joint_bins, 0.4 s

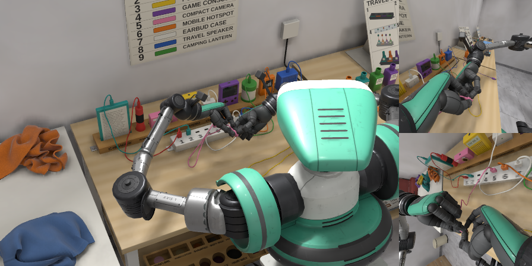R joints 90 48 -90 100 137 -48 59, 459 22 153, -56 82 -7, 59 34 -73, 2, tips 17 34 107, 18 57 108, 7 45 63, -10 42 56, -22 41 51. L joints 79 46 -67 94 124 -63 -1, 471 24 168, -56 -46 -69, -60 80 -4, 0, tips 15 -36 125, 16 -54 126, 6 -44 68, -10 -40 61, -21 -40 55. Torso joints 201. Base. Camera -657 651 1324, 67 -31 -67, -41 -91 1

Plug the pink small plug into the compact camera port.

128 128 128 128 128 128 128 21 128 124 129 128 131 129 128 128 128 128 128 128 128 128 128 128 128 128 128 128 128 128 0 128 132 129 127 124 130 128 127 126 128 127 127 127 126 126 128 128 128 128
